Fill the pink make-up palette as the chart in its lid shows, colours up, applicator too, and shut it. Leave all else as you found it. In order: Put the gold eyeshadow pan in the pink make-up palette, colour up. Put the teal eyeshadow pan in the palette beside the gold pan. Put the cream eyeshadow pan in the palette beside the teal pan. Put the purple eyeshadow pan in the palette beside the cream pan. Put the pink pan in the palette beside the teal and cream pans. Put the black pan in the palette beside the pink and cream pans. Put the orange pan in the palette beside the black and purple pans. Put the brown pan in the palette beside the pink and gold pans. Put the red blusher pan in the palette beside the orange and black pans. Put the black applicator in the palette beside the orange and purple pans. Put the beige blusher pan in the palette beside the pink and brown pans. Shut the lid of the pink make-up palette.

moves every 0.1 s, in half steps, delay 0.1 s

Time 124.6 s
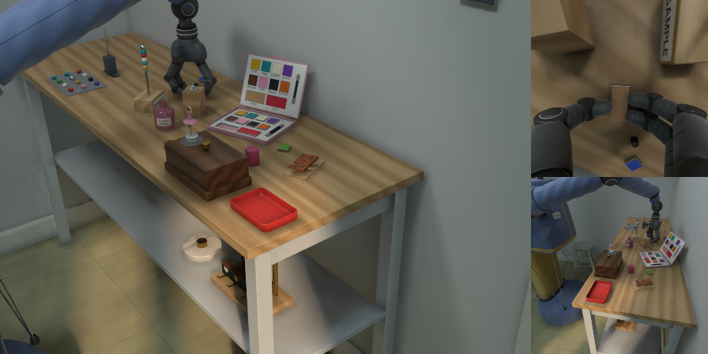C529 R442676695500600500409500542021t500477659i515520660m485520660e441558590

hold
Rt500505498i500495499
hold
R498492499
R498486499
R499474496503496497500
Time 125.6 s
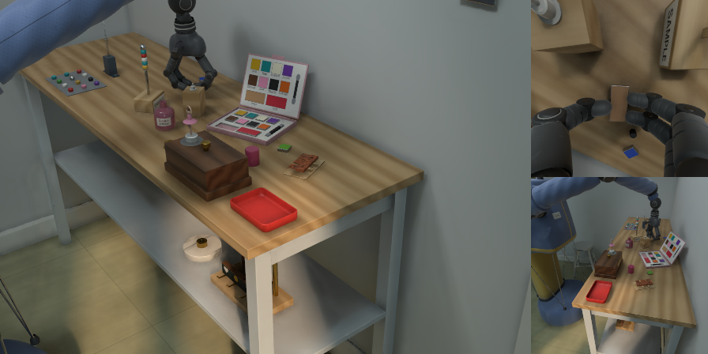C529 R443669694504600505407502536020t500477659i515520661m485520660e443552583

R519434458524458474500e531442394
R522434452526456470500e529446388
R526438447522456467500
R531442436514454467500
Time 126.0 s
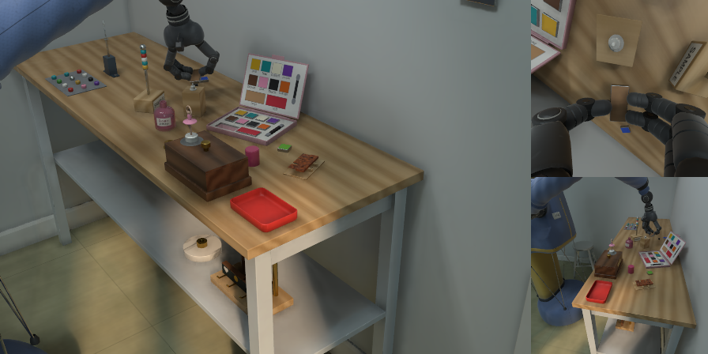C529 R448656686518595526402516510020t500477659i515520661m485520660e449539562

R535448423505454470500
R538474413492456477500e510470409
R537502411480456484500e506480431
R533528416469454493500e506494458
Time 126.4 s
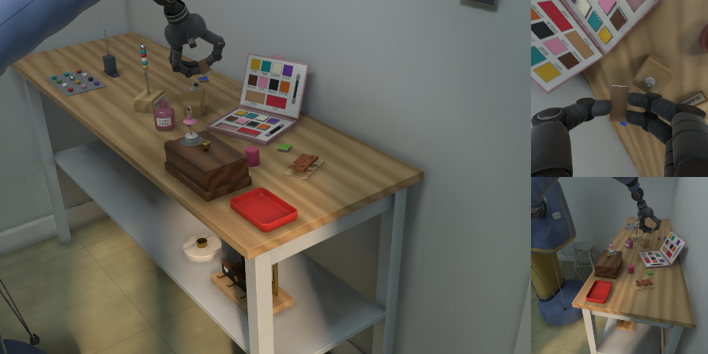C529 R456646670527589537409536479020t500477659i515520661m485520660e452530540

R533542424464456502500e508504479
R533546431462456508500
R532546432463458512500e517528505
R529546438467462513500e525544507
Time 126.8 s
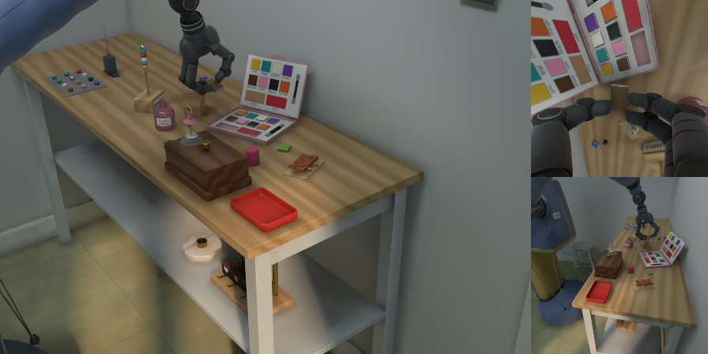C529 R463655653517596523423527443020t500477659i515520661m485520660e453529533

R527544445473466515500e521542513
R522540454478472512500e521542514
R517534463483480509500e524546511
R512528472488488505500e519538508
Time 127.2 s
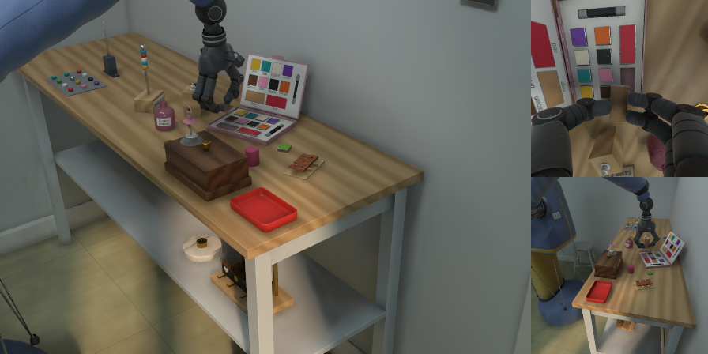C529 R469665640502600504440505420020t500477659i515520661m485520660e458539534

R508522481493492504500
R503512488
R499506496
hold
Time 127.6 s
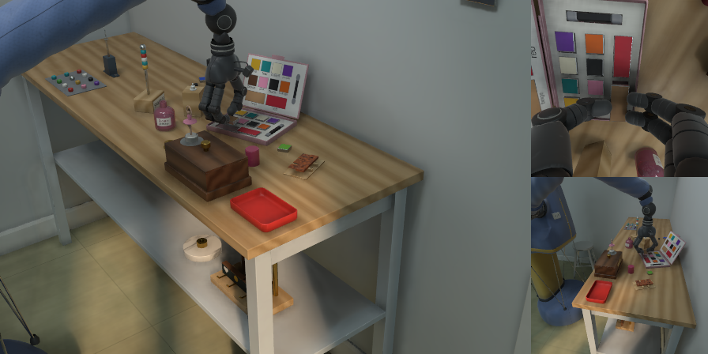C529 R471670636499600500444500417020t500477659i515520661m485520660e460542534

R498498499i500495497
hold
hold
hold
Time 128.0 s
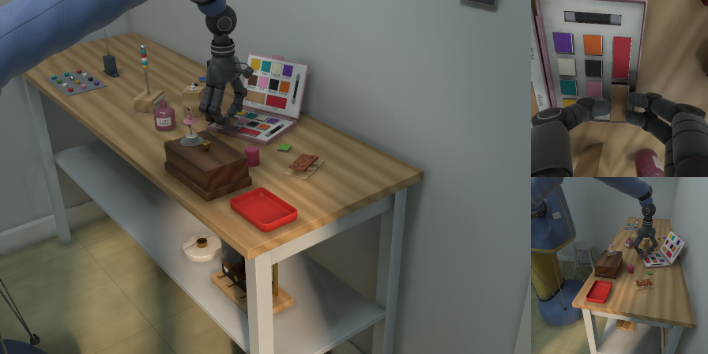C529 R471670636499600500444500417020t500477659i515520660m485520660e460542534

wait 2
R498510501
R495520503
R495518503
R498506501501500498500
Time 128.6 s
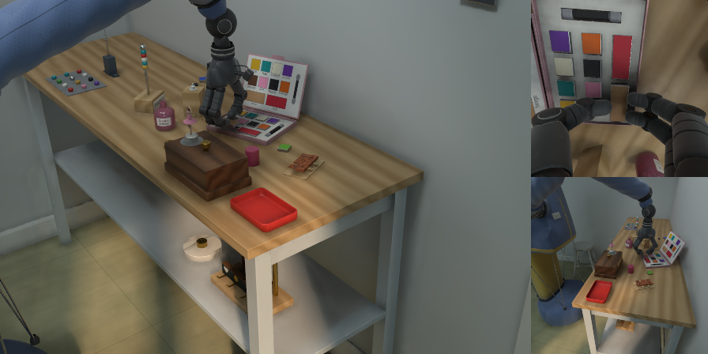C529 R470673636499600500444499417020t500477659i515520660m485520660e460544535

R498500499
R498500499
hold
R498500501
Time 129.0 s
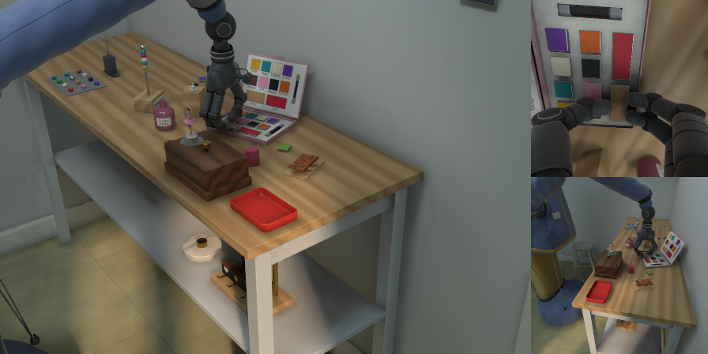C529 R471674636500600500444500417020t500477659i515520660m485520660e461544535

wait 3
Rt500502499i500497499m500499500
Rt500499500i500499500m500499500
Rt500498500i500502500m500502500
Rt500497500i500503500m500503500
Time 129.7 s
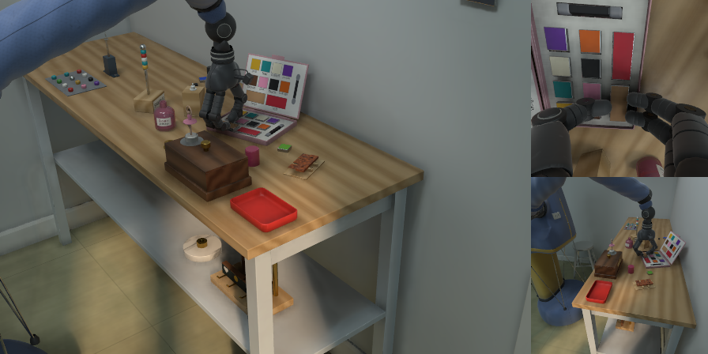C529 R471674636500600500444500417020t500477659i515520660m485520660e461544535

Rt500499500
hold
R496494499t500494500i500508500m500508500
R498486499t500492501i500510500m500509500
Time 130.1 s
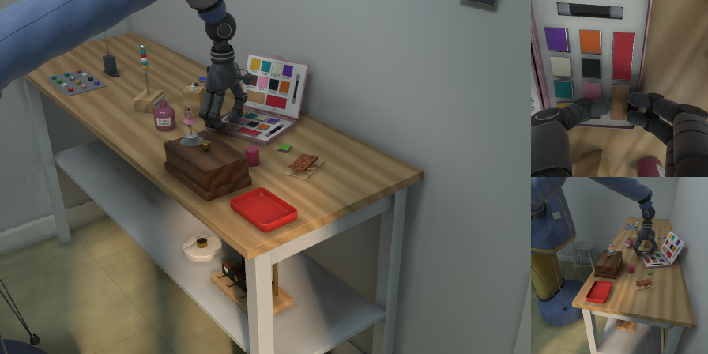C529 R471674636500600500444500417025t500475659i515522660m485522660e461544535

R501472504503500497500
R504456514508500494500t500496500
R509442526514500487500
R518434539522500482500e492474471
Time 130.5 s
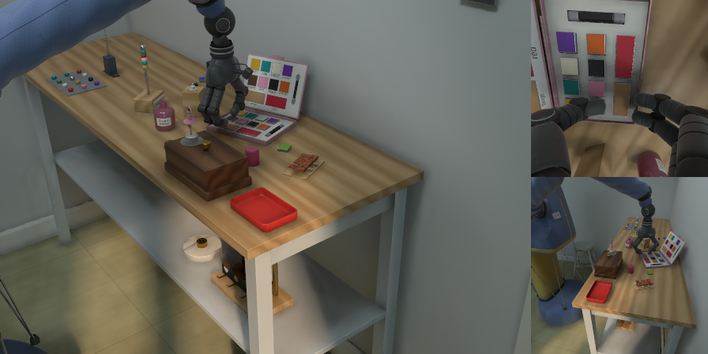C529 R471669637502600503444503417041t500468660i515531660m485531660e460542533

R530426555527500479500
R540420568529502479500
R548418579526502483500
R552416584522500488500e493490510
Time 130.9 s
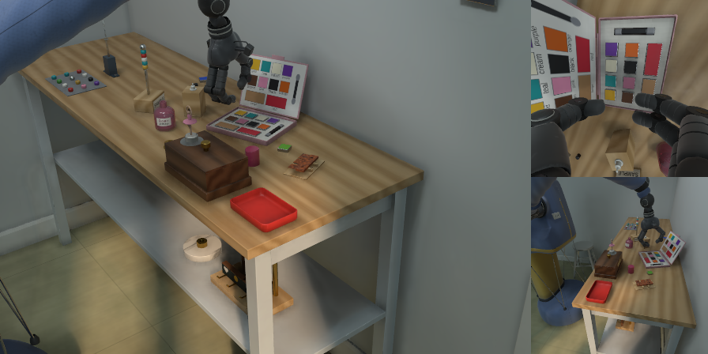C529 R478655649515597520445525420042t500467659i515532660m485531660e458537528

R551428582522498488500e496496513
R544454571523498486500e504510507
R534480554520500487500
R524496538515500490500
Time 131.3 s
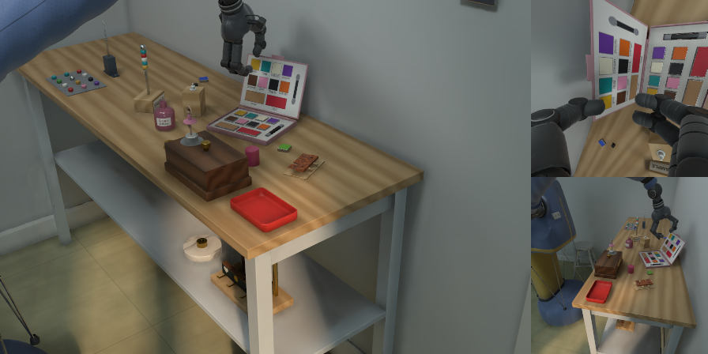C529 R489641665524591534449542425042t500467659i515532660m485531660e457535530

R512502522510500493500
hold
hold
R496498501
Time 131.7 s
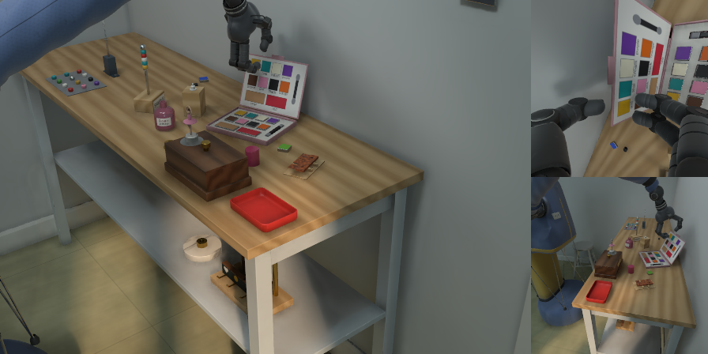C529 R493641671528587541451550428042t500467659i515532660m485531660e458537531

hold
hold
R500502506
R503508511
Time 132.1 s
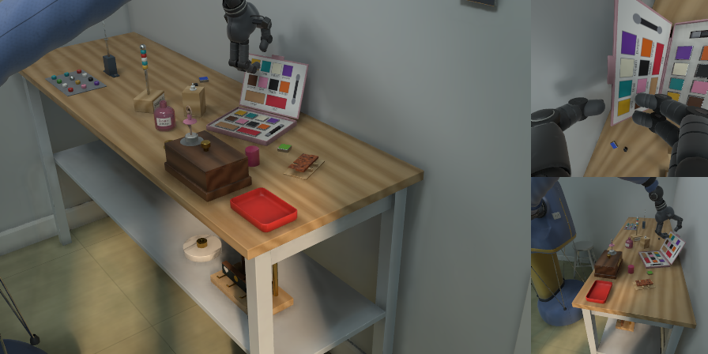C529 R493641671528587541451550429042t500467659i515532660m485531660e458538531

R504518514
R505524510
R503526503
R497524497
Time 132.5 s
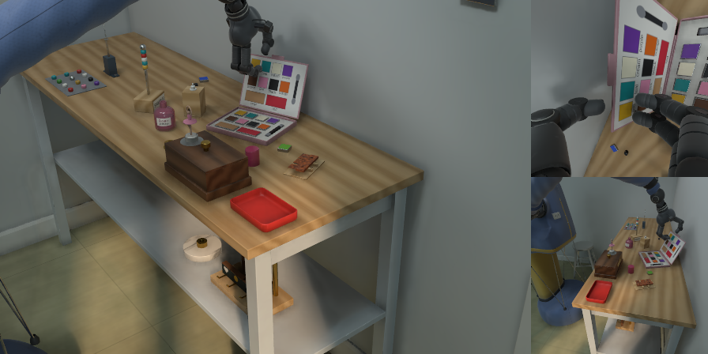C529 R494645673528587541451550428042t500467659i515532660m485531660e459540533

R492522493
R492514493t500501500i500499500m500499500
R490502491
R487488486t500503500i500497500m500497500
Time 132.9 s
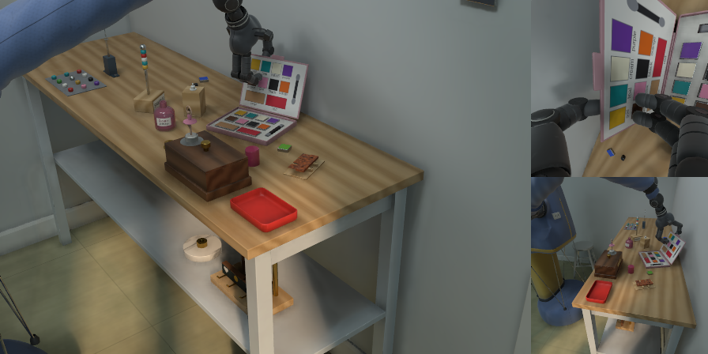C529 R494650672528587541451550429042t500467659i515532660m485531660e460543533

R482478478t500504499i500499499m500498499e498486479
R476474470t500501500i500497500m500497500e496482472
R471478462t500502499i500498499m500498499
R471484458t500505497i500495498m500495498
